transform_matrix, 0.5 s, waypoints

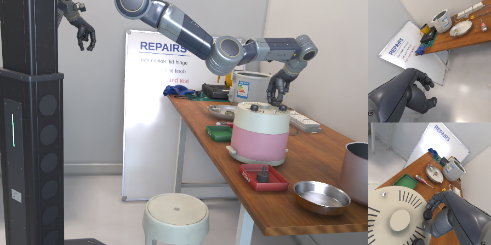R 526 -533 208, 0 0 -100, 75 66 0, 31, tips 15 24 124, 24 70 125, 6 70 125, -10 40 66, -21 39 60. L 385 310 314, 0 0 -100, -100 9 0, 23, tips 15 -28 124, 24 -66 126, 7 -66 125, -10 -40 66, -22 -39 60. Base. Camera -731 -883 460, 83 48 -28, 52 -85 9
right matrix: -0.661 0.750 -0.001 0.526 0.750 0.661 0.000 -0.533 0.001 -0.001 -1.000 0.208; gripper: 0.031; thumb: 0.015 0.024 0.124; index: 0.024 0.070 0.125; middle: 0.006 0.070 0.125; ring: -0.010 0.040 0.066; little: -0.021 0.039 0.060
left matrix: -0.089 -0.996 0.000 0.385 -0.996 0.089 -0.001 0.310 0.001 0.000 -1.000 0.314; gripper: 0.023; thumb: 0.015 -0.028 0.124; index: 0.024 -0.066 0.126; middle: 0.007 -0.066 0.125; ring: -0.010 -0.040 0.066; little: -0.022 -0.039 0.060
base: 0.000 0.000 0.000

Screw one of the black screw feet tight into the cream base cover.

right matrix: -0.660 0.751 -0.002 0.527 0.751 0.660 0.000 -0.533 0.001 -0.002 -1.000 0.207; gripper: 0.023; thumb: 0.015 0.029 0.124; index: 0.024 0.065 0.125; middle: 0.006 0.068 0.125
left matrix: -0.086 -0.996 -0.001 0.386 -0.996 0.086 0.000 0.310 0.000 0.001 -1.000 0.313; index: 0.024 -0.067 0.126; little: -0.021 -0.039 0.060
